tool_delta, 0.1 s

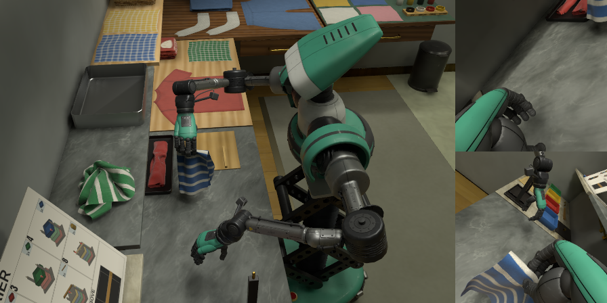R -128 972 1101, 0 100 -2, 7 -2 -100, 1, tips 16 41 122, 21 57 124, 4 57 124, -12 54 122, -27 56 109. L -51 1101 758, 8 100 -1, 97 -8 -24, 45, tips 15 -17 124, 21 -76 125, 4 -76 125, -13 -77 122, -28 -80 110. Base. Camera 1210, 0 66 75, 100 0 0

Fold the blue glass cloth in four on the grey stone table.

R500500500500500500499t501507497i500495498m500498499r500500500l500500500 L500500500500500500501t500500500i500500500m500500500r500500500l500500500 B500500500
